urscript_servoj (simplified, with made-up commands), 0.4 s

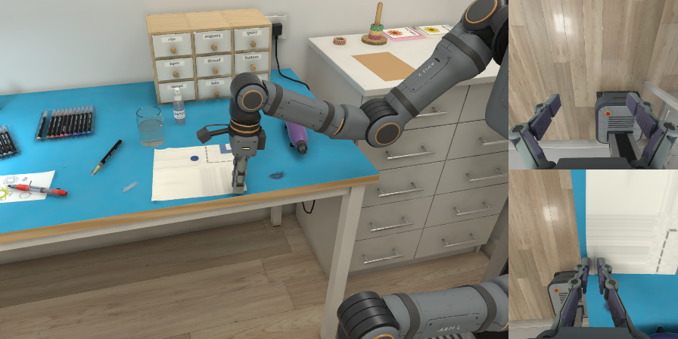R joints 37 5 77 3 -108 4, 606 -251 770, 11 -1 -99, -9 -100 0, 14. L joints 22 0 78 0 -99 0, 532 217 636, 0 0 -100, 0 -100 0, 106. Torso joints 587. Camera 773 518 1367, -21 -79 -58, -97 25 1
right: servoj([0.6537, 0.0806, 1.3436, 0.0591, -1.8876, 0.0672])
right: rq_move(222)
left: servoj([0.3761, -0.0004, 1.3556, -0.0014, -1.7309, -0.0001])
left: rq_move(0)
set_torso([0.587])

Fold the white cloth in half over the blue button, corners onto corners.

right: servoj([0.6468, 0.0994, 1.3425, 0.0787, -1.8792, 0.0633])
right: rq_move(242)
left: servoj([0.3763, -0.0013, 1.3556, -0.0026, -1.7314, -0.0001])
